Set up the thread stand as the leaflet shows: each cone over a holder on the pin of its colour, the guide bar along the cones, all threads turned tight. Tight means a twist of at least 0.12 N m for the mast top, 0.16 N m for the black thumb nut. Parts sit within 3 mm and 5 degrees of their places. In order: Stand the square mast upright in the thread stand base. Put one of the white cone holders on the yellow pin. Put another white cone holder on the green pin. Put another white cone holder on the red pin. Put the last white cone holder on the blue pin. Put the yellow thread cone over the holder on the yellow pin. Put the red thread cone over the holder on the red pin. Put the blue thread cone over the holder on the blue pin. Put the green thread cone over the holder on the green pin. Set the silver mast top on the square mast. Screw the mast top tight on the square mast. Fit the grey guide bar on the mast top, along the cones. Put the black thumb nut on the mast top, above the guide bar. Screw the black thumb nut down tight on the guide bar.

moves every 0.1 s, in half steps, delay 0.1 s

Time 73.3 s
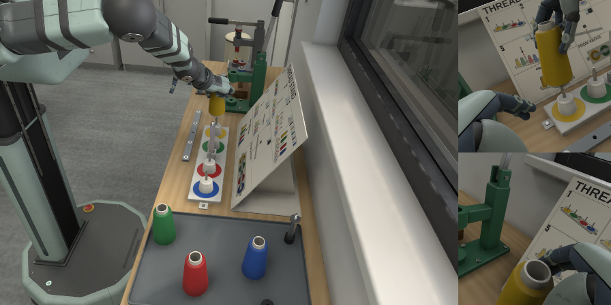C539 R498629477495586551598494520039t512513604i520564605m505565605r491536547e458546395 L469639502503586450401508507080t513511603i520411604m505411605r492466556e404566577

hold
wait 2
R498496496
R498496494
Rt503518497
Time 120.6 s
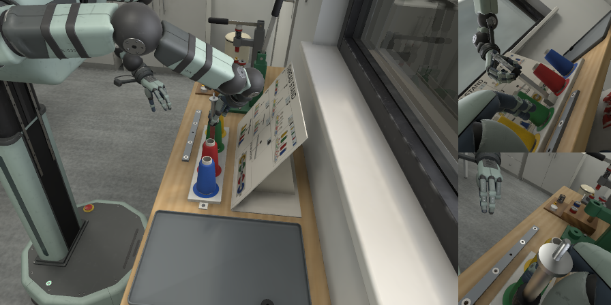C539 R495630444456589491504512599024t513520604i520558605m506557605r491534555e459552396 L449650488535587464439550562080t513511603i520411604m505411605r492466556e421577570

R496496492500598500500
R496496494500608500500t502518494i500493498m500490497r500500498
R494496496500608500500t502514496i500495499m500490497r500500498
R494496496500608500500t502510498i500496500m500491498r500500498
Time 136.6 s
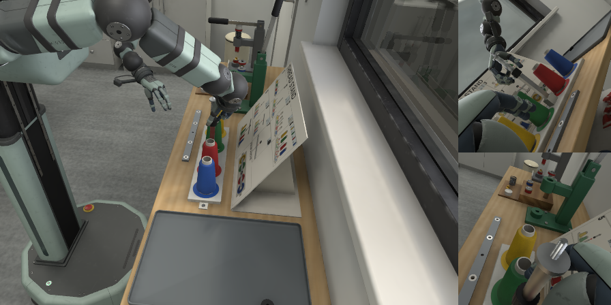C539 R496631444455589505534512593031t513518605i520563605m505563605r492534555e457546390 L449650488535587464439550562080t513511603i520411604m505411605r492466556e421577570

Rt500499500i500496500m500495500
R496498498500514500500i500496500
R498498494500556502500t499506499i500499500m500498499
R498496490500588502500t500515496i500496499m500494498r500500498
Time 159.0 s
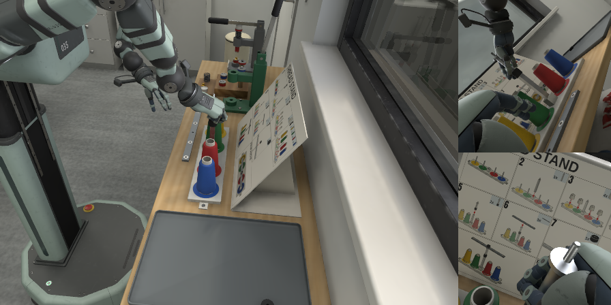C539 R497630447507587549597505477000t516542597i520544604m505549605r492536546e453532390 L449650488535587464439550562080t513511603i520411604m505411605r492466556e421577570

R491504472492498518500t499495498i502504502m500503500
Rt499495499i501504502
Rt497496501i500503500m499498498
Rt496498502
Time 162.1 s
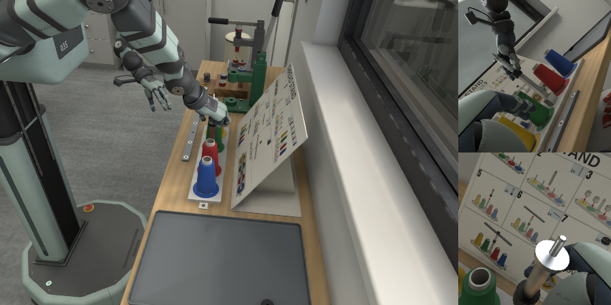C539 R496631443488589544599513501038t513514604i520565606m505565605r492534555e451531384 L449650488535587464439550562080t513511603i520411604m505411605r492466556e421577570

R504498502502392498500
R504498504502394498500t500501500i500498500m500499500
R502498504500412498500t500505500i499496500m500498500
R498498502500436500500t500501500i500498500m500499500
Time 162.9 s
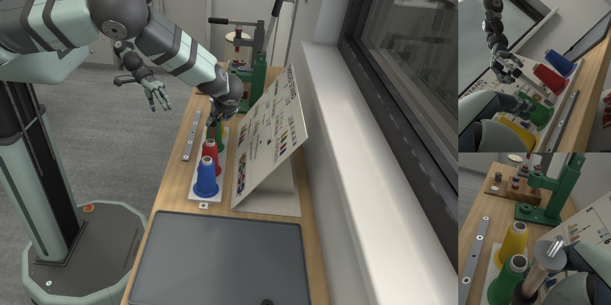C539 R496631443457589514553512584034t513516604i520562606m505563605r492534555e456542386 L449650488535587464439550562080t513511603i520411604m505411605r492466556e421577570

R496500500t500501500i500497500m500499500
R494500500500502502500t500505500i500493500m500495500
hold
R498498498500502500500t500505500i500493499m500495500
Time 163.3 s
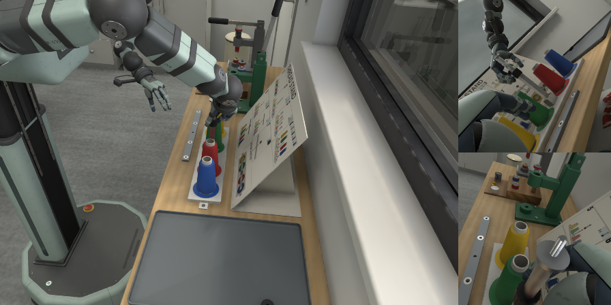C539 R496631443456589515554513583029t513517605i520558606m505561605r492534555e456542386 L449650488535587464439550562080t513511603i520411604m505411605r492466556e421577570

Rt500504500i500493499m500495500
R498498498500504500500t500504500i500494500
R496498498500518500500t500504500i499500500m501500500
R496498496500534500500t500505500
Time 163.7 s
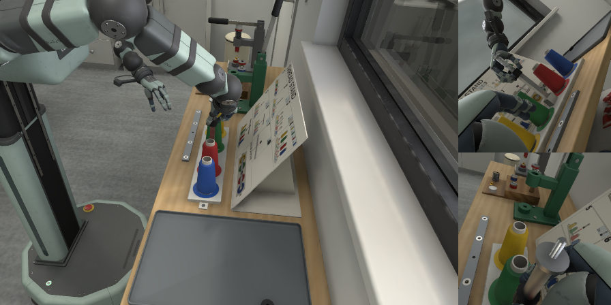C539 R496631444457589516557513581020t513522605i521553606m505557605r492534555e456542386 L449650488535587464439550562080t513511603i520411604m505411605r492466556e421577570

R494498494500554500500t501517495i498490497m500491497r500500499
R496498494500566500500t504533484i497480492m499481492r500500498
R496498494500560500500t506538478i496476489m498477488r500500497
R498498494500544500500t507533483i496480491m498479490
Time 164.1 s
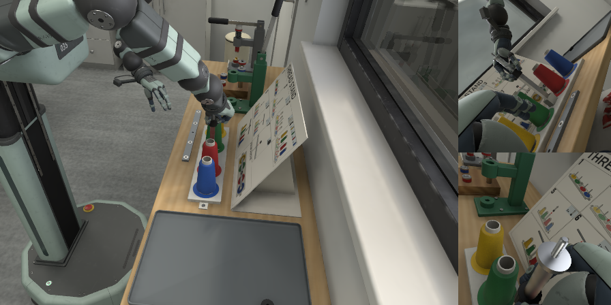C539 R495631444466589532584513552016t510526604i521552605m506558605r492534554e453537381 L448650488535587464439550562080t513511603i520411604m505411605r492466556e421577570

R500498494500524498500t509535480i495479490m497476488r500500498
Rt508538476i496479490m495475487r500500498
R502500484498502500500t506537475i499479489m500474486r500500498
Rt501531479i498488494m501473485r500500498
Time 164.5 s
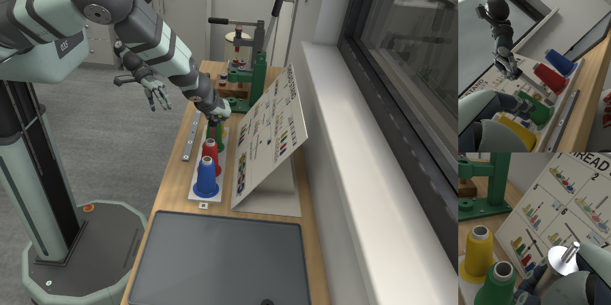C539 R494631445472588538591512540002t518535601i518542602m504557605r492534551e452535380 L448650489535586464439550562080t513511603i520411604m505411605r492466556e421577570

R496500496500500500500t498523485i497482490m499472484r500500498
Rm498472484r500500498
Ri495481490r500501498
Rt495523486m498472484
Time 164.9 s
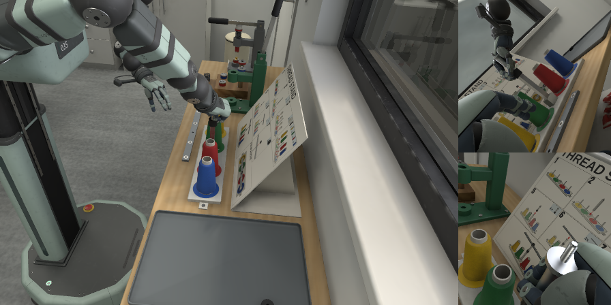C539 R495631446475588540592509539000t521541598i519544603m506554605r492534549e452535379 L449650488535587464439550562080t513511603i520411604m505411605r492466556e422577570

R496498498500500500500i496480489r500501499
Ri495479488m498472482r500501499
Rt495523485m498472482
Ri495479488m498472482
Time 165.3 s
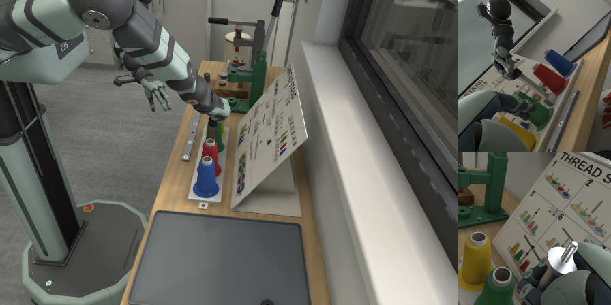C539 R495630446476588542592506539000t520541599i519545604m505553605r492535548e452536379 L449650488535587464439550562080t513511603i520411604m505411605r492466556e422577570

R498498498500500500500t495521484i495481489
Rt494521484i495480489r500501499
R498498496t495520484
Rt496519486i494481490
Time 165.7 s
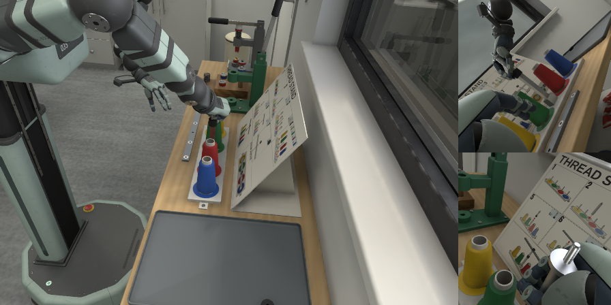C539 R495630447477587544592505539000t517542598i520545604m506548604r492536547e452537378 L449650488535587464439550562080t513511603i520411604m505411605r492466556e421577570

Rt496518486i495482490
hold
R500500488490498502500t497511491i496490495m498485490
R503504476484498508500t500499496i500501501m500497498
R505506468480498510500t500495498i502505503m500501500
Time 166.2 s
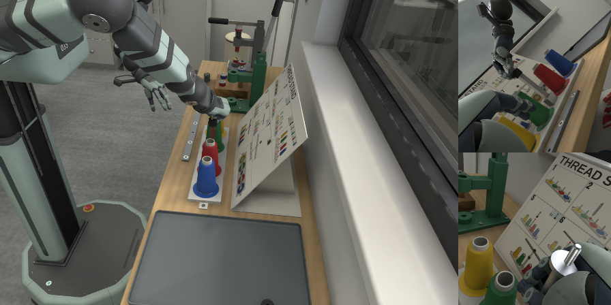C539 R495630447476586544592505539000t515541596i519545604m506547604r492536546e452537378 L449650488535587464439550562080t513511603i520411604m505411605r492466556e421577570

R507504470482498508500t499494499i503504502
R507506476i502504501m499497498
Rt497497502i500502500m498496498
Rt496491506i500506500m498498498r500499503
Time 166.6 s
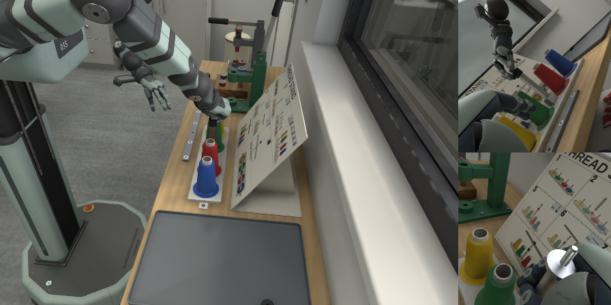C539 R495630445472588538591511540002t519537594i521549607m508555606r492536546e452535380 L448650489535586464439550562080t513511603i520411604m505411605r492466556e422577570

Rt492483509i500510500m498502498r500499504
Rt489475509i499512500m498506498r500499505
Rt487470507i499512500m498510498r500499505
Rt485473504i499508499m499508500r500499504
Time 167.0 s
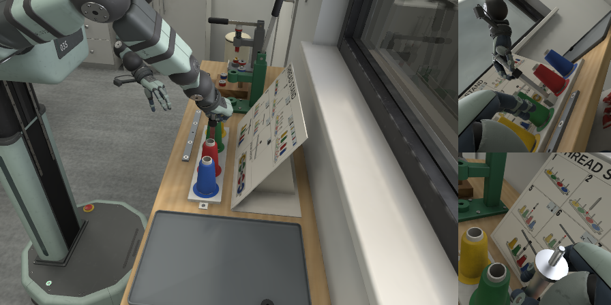C539 R496630444473589537591512539022t518524602i521560607m505559604r492535551e452534380 L449650488535587464439550562080t513511603i520411604m505411605r492466556e422577570

Rt494490500m500504501r500499504
Rt502503500i500501499
Rt505507500
Rt504507500
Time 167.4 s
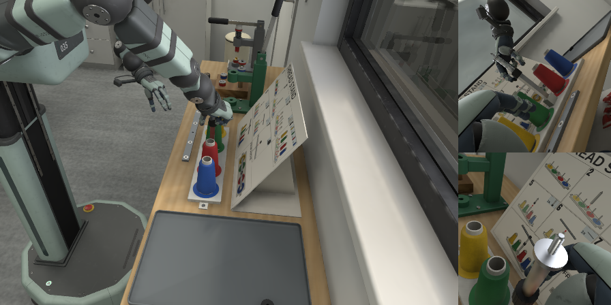C539 R496631443472589536591513539043t510509604i520565606m505565605r492534555e452534380 L449650488535587464439550562080t513511603i520411604m505411605r492466556e422577570

Rt502504500i500499500
R498498498
hold
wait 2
R500498498500484500500
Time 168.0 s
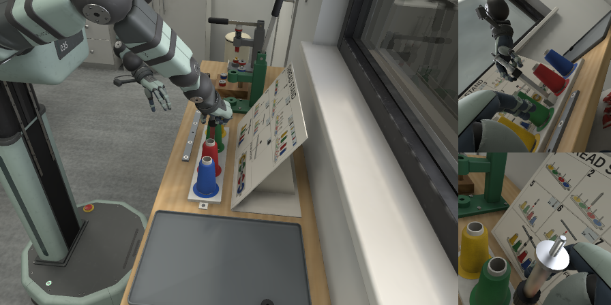C539 R495631443472589536591513539038t512514604i520564606m505565605r492534555e452534380 L449650488535587464439550562080t513511603i520411604m505411605r492466556e421577570

R500500498500466500500
R502500498500446500500
R502500500500432500500t500501500i500499500m500498500
R500500502502438498500t500503500i500497500m500499500
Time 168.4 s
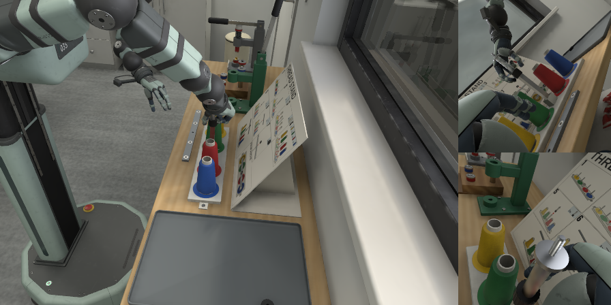C539 R496631443462589526575513564038t512514604i520564606m505565605r492534555e453537382 L449650488535587464439550562080t513511603i520411604m505411605r492466556e421577570

R498500502502454498500t501509499i499494499m500496499r500500498
R498498500500476500500t500501500i500499500m500499500r499500500
R496498498500492500500i500501500r500500501
Ri500503500r500500501
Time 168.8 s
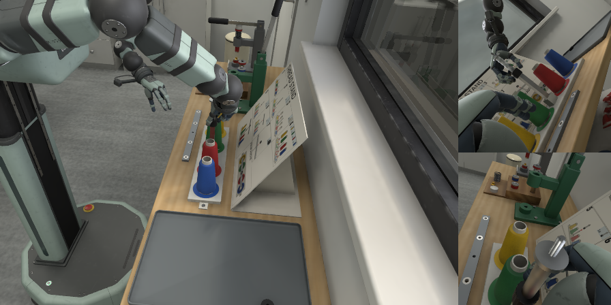C539 R496631443457589514554513583030t513519604i520561605m505562605r491534555e456542386 L449650488535587464439550562080t513511603i520411604m505411605r492466556e421577570

Rm500501500
R500498498t500501500i500498500m500499500
Rt500505500i500495500m500495500
R498498500m500495500
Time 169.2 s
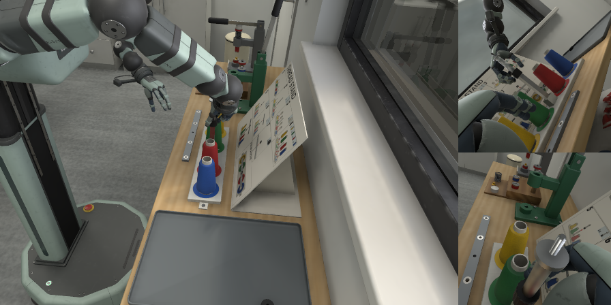C539 R496631443457589515554512583033t512517604i520562605m505562605r492534556e456542386 L449650488535587464439550562080t513511603i520411604m505411605r492466556e421577570

Ri500495500m500495500
R496498498500502500500t500503500i500495500m500495500
Rt500503500i500495500m500495500
R498498496500504500500t500503500i500495500m500501500
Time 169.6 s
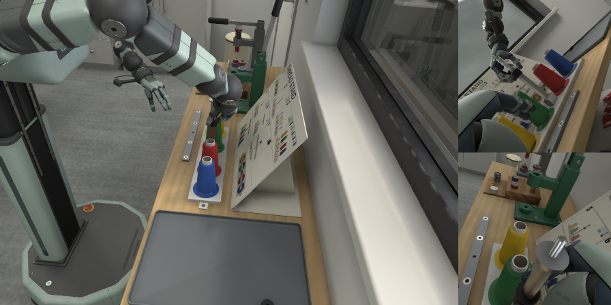C539 R496631443457589515555513583022t513521604i520556605m505557606r492534556e456542386 L449650488535587464439550562080t513511603i520411604m505411605r492466556e421577570

R496498496500518500500t500504501i500500499m500501500
R496498496500534500500t501509498i499495499m500494498
R496498494500554500500t503525490i498486495m500484494r500500498
R496498494500566500500t504532484i497481493m499480491
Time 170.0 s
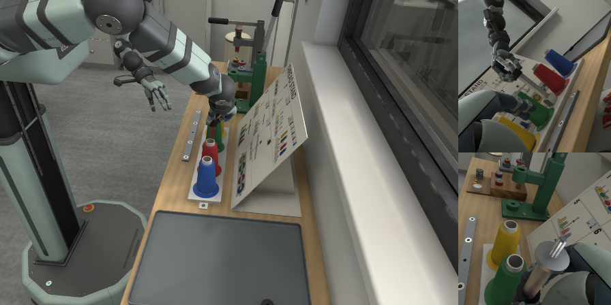C539 R496631443460589522568513572019t512524605i520554605m505557606r492534556e455539384 L449650488535587464439550562080t513511603i520411604m505411605r492466556e421577570

R496498494500560500500t505534482i497481492m499479490r500500497
R496498494500544500500t508536479i497480491m498476488
R500498494498524500500t511539476i496478490m499474486r500500498
Rt513539475m496473485r500500498
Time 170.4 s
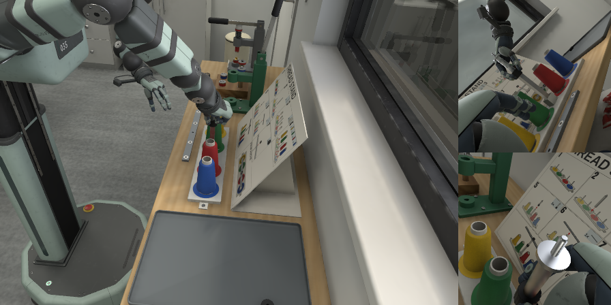C539 R495631443471589536590513541014t508527603i525550605m508558606r492534553e452535381 L448650488535587464439550562080t513511603i520411604m505411605r492466556e421577570

Rt512534480i491485492m496475487r500500498
R500498496t513532482i493485493m499476488r500500498
R500498496500504500500t514538476i493480490m498473485r500500498
R498498494500520500500t515540474i495478489r500500498
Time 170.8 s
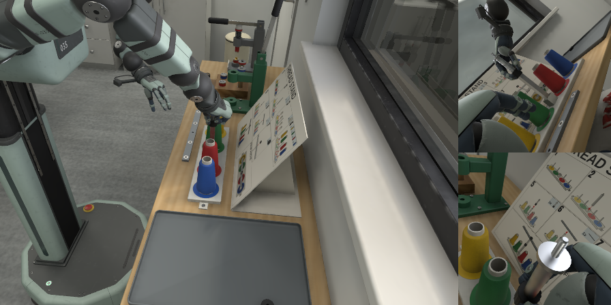C539 R495631443472589536591513539015t507527603i522551605m505558606r492534550e452534381 L449650488535587464439550562080t513511603i520411604m505411605r492466556e422577570

R498498494500540500500r500501498
R498498494500548500500m498472484
R498500492500548500500
R500500488500532500500
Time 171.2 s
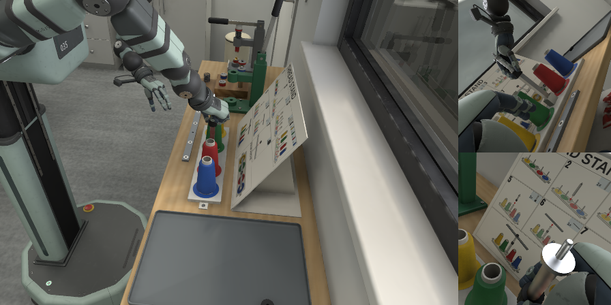C539 R495631445483589542598512514012t512528603i519548604m506558606r492535548e451532382 L448650489535587464439550562080t513511603i520411604m505411605r492466556e421577570

Rt504534477i498481491m499469483r500501499
Rt499522486m499469482
hold
R496498496500500500500t498525482i498482490m499473486
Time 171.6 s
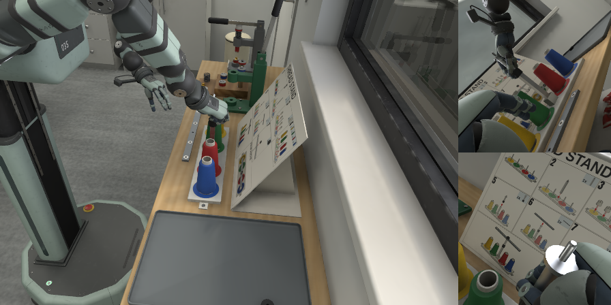C539 R496631445489589545599510505000t522541598i518545604m505555605r492536547e451532384 L449650488535587464439550562080t513511603i520411604m505411605r492466556e422577570

hold
Rt498527480i498481489
hold
R496498498500500500500
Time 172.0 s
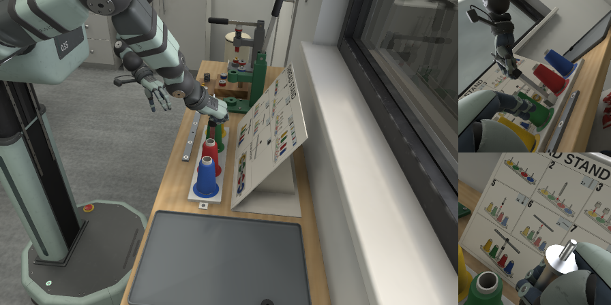C539 R496631445491588546600508504000t522541598i518545604m505554606r492536547e452532384 L449650488535587464439550562080t513511603i520411604m505411605r492466556e422577570

hold
hold
Rt498527479m499474485
R498498498500500500500t498526479i497482490
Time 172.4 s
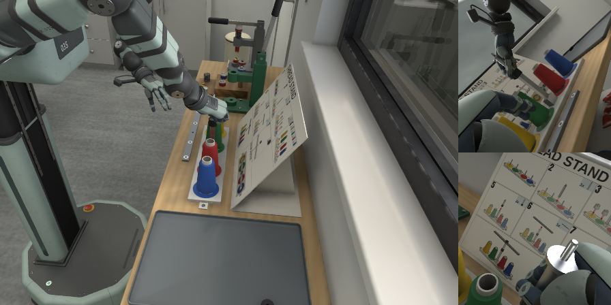C539 R496631446493588546600506504000t522541598i518544603m505553605r492536547e452532384 L449650488535587464439550562080t513511603i520411604m505411605r492466556e422577570

hold
R496498498i497483491
Rt498525478m499475486
Ri495484491
R494498492498498508500t498513489i496492497m500485494
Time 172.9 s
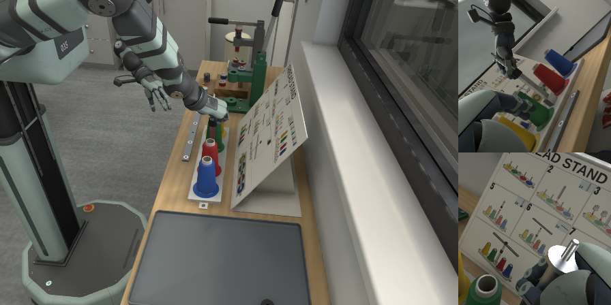C539 R496631446495588546600504504000t523541598i520545604m505552605r492536547e452532384 L449650488535587464439550562080t513511603i520411604m505411605r492466556e421577570

R494498482496498514500t500498497i499503502m500499499
R495498476494500516500t501495498i499505502m499500499
R496498478494500512500i501505502m498500499
Rt499497501m499498499
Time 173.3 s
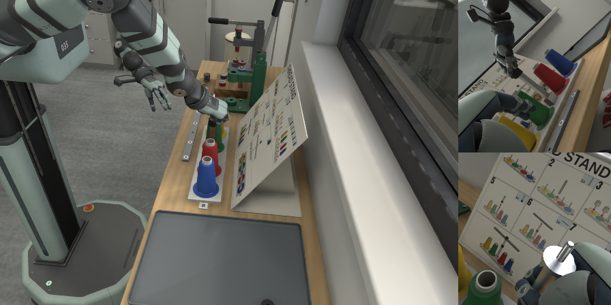C539 R496630445489589545599511504003t524537596i519549606m506557607r492536547e451531384 L449650489535587464439550562080t513511603i520411604m505411605r492466556e421577570

R496502488i500500499
Rt495495504i501503499m500500499r500499502
Rt492487506i501508498m500504498r500499504
Rt486479507i500513498m500509498r500499504
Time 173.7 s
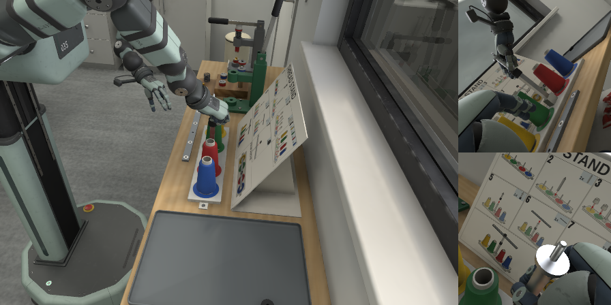C539 R496630444488589544599512504009t525533598i520553606m505558606r492535548e451531384 L449650488535587464439550562080t513511603i520411604m505411605r492466556e422577570

Rt483474506i500513499m500510499r500499505
Rt483479503i500507501m500505500r500499504
Rt496494500i500502501m500500501r500499504
Rt503503500
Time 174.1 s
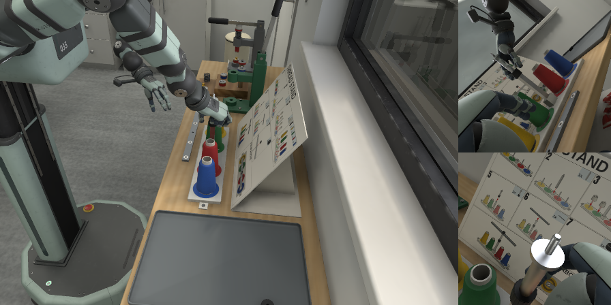C539 R496631442487589543599513504045t508508605i520566605m505567605r492534554e451531384 L449650488535587464439550562080t513511603i520411604m505411605r492466556e422577570

Rt505506500i500499500
Rm500499500
hold
hold
hold
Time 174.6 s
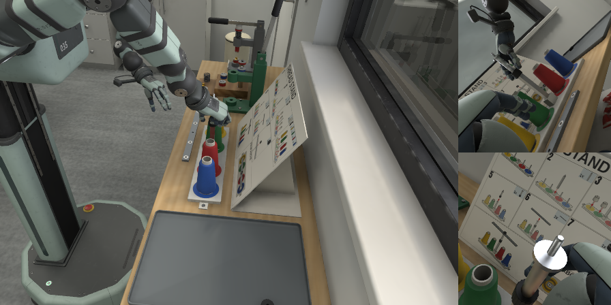C539 R495631443487589543599513504039t512513604i520565606m505565606r492533555e451531384 L449650488535587464439550562080t513511603i520411604m505411605r492466556e421577570

R500498498500482500500
R500498498500462500500
R502500498500440500500
R504500500502424498500
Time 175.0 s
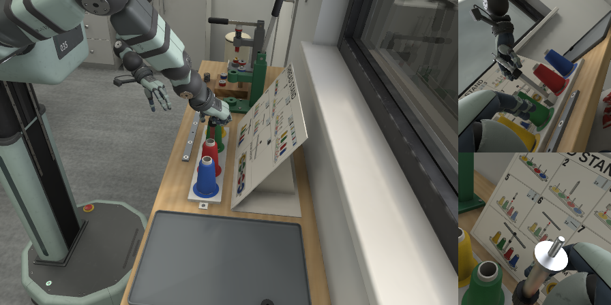C539 R495631443478589540597513523038t512513604i520565606m505565606r492533555e451532382 L449650488535587464439550562080t513511603i520411604m505411605r492466556e421577570

R504498502502416498500
R502498502500418500500t501501500i500498500m500499500
R500500502500432500500t501504500m500498500
R496500502500450500500t501510498i499494499m500494498r500501498
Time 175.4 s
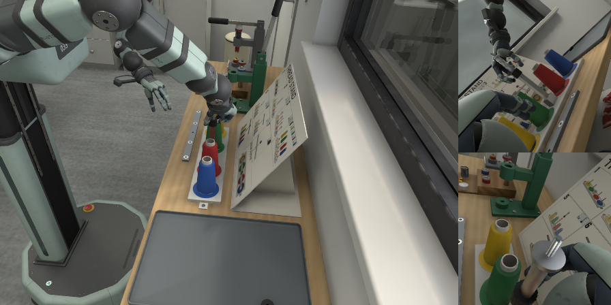C539 R496631443460589521567513573037t512514604i520564606m505564606r492533555e454538384 L449650488535587464439550562080t513511603i520411604m505411605r492466556e421577570

R496498500500474500500t500501500i499498500m500499500r500501500
R496498498500492500500i500501500m500501500
Ri500502500r500500501
hold
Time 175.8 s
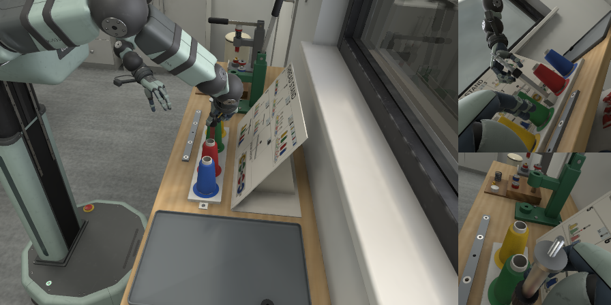C539 R496631443457589514554513583033t513517604i520562605m505562605r492534555e456541387 L449650488535587464439550562080t513511603i520411604m505411605r492466556e421577570

Rt500501500i500498500m500498500
Rt500505500i500496500m500495500
Ri500496500
R496498500502502500500t500505500i500495500m500495500
Rt500504500i500496500m500495500
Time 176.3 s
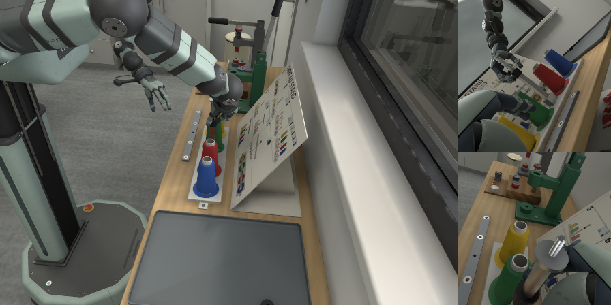C539 R496631443457589514554513583026t513520604i520559605m505559605r492534555e456541387 L449650488535587464439550562080t513511603i520411604m505411605r492466556e421577570

Rt500504500i500496500m500499500
R498500498500504500500t500504500i500495500
R498500496500518500500t500499500i500495500
R496498496500534500500t500508498i500497499m500495498
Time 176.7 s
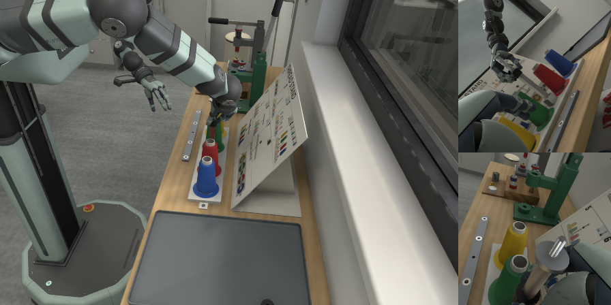C539 R496631443457589516557513581021t513523605i520555605m505558606r492534555e456541386 L449650488535587464439550562080t513511603i520411604m505411605r492466556e421577570

R496498494500554500500t503527489i498488495m500486494r500500498
R494498494500566500500t504535483i497484493m499481492
R496496494500560500500r500500498
R498498494498544500500t508535481i497483493m498478490r500500498
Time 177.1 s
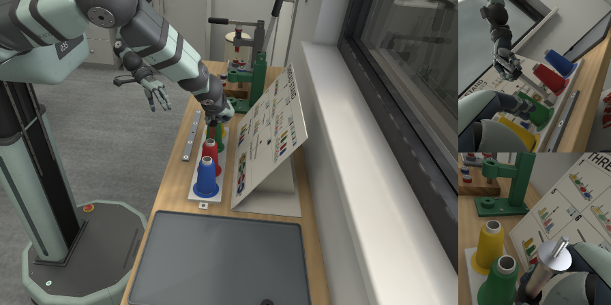C539 R495631443467589532584513553016t509526603i520553605m505558605r492534554e453536382 L448650488535587464439550562080t513511603i520411604m505411605r492466556e421577570

R500498494498524500500t512538477i497480491m499475487r500500498
Rt514540474i497479490m501474486r500500498
Rm504474486r500500498
Ri497478489r500500498
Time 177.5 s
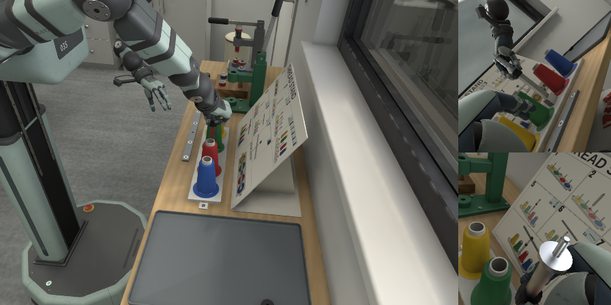C539 R495631443472589536591513540015t507528603i520553605m505558605r492534551e452534382 L449650488535587464439550562080t513511603i520411604m505411605r492466556e422577570

R502498496500504500500t514539474r500500498
R500498494500520500500
R500498494500540500500t516540474r500501498
R500500492500548500500
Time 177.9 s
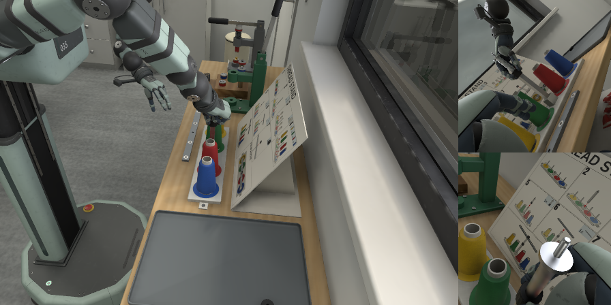C539 R495631444475589539594513531014t505528602i519553605m504558606r492534549e452533382 L449650488535587464439550562080t513511603i520411604m505411605r492466556e422577570

R500500490500548500500
R500498486500532500500i498481491m499472485r500501499
Rt497530480i499481491m499472486
R498496482t494520487i498482491m498472485
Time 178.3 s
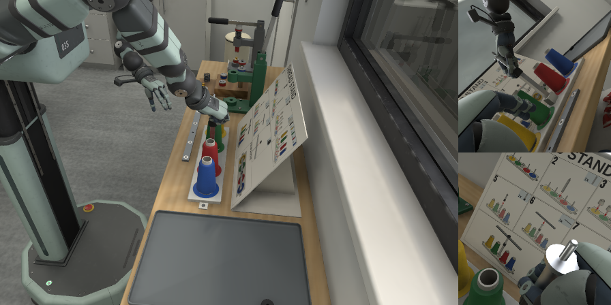C539 R496631445488589545599511505000t523544597i520546603m506556605r492536548e451531384 L449650489535587464439550562080t513511603i520411604m505411605r492466556e421577570

Rt493522485i496484492
R496498496500500500500t498526481i496483491m498473486
hold
hold
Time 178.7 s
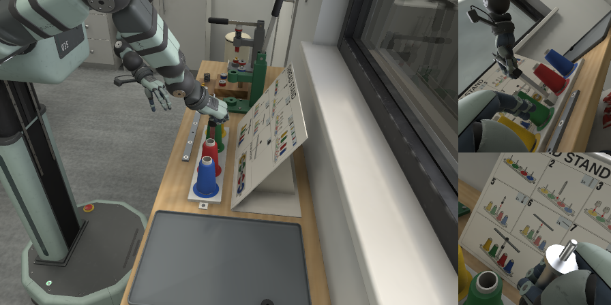C539 R496631445491588546600508504000t522543598i519546603m506554605r492536547e452531384 L449650488535587464439550562080t513511603i520411604m505411605r492466556e422577570

hold
hold
R496498498500500500500
Ri495483491
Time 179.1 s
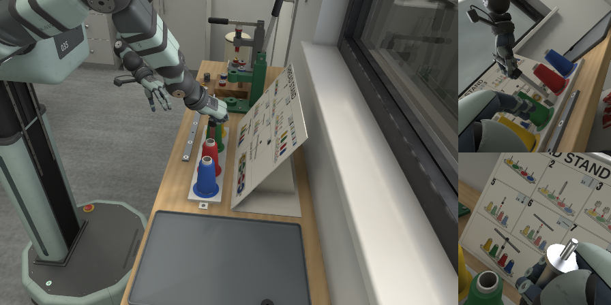C539 R496631446491589546600508504000t524543598i520546603m505555606r492536547e452531385 L449650488535587464439550562080t513511603i520411604m505411605r492466556e422577570

Rt496526479
Rt496525479
R496498498500500500500i494483491
Rt496524478i494484491
